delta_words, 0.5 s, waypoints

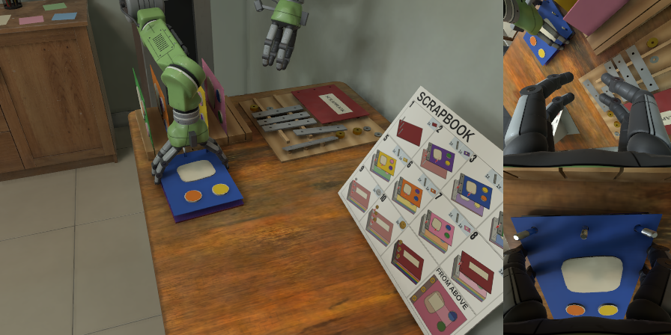R -152 642 860, -2 100 0, 93 2 38, 126, tips 18 -87 138, 18 85 138, -18 85 138, -18 -87 137. L 60 431 1040, -25 92 -30, 25 36 90, 40, tips 18 28 146, 18 -28 146, -18 -28 146, -18 28 147. Base. Camera 654, 0 59 81, 100 0 0

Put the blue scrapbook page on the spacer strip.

R down 3 tipaway 0t500507504i500491504m500490505r500511505 L right 0 open 1t500500500i500500500m500500500r500500500 B500500500
